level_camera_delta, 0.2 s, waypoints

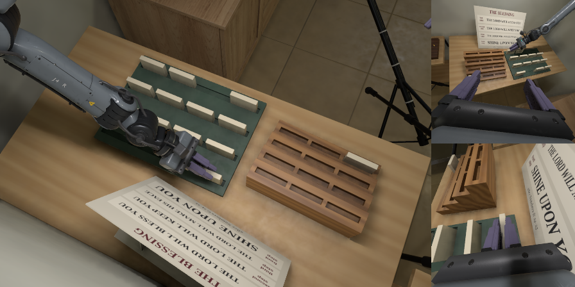R -74 925 265, 69 64 -33, -43 0 -90, 13. L 327 591 488, -62 63 -48, -64 -5 76, 94. Base. Camera 998, -6 94 35, 100 6 0

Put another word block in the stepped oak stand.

R500467499500500500487 L500500500 B500500500
